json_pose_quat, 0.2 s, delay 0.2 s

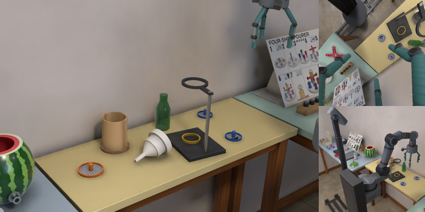R 539 -85 349, 0 1 -100, 0 100 1, 128. Base. Camera -464 1173 813, 72 -56 -41, -60 -80 3
{"arm": {"position": [0.539, -0.085, 0.349], "rotation": [0.000, 0.000, -1.000, -0.003], "gripper": 0.128}, "base": [0.000, 0.000, 0.000]}

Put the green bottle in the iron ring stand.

{"arm": {"position": [0.539, -0.080, 0.350], "rotation": [0.000, 0.000, -1.000, 0.000]}, "base": [0.000, 0.098, 0.002]}
